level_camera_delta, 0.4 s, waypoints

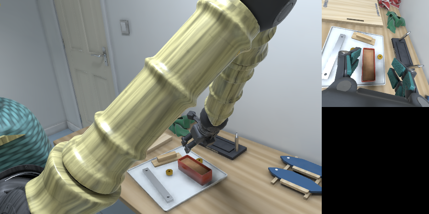R 89 560 900, -18 76 62, 93 -8 36, 82. Base. Camera 730, -4 41 91, 100 9 0

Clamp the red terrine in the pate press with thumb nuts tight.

R496549512494470507500 B500500500
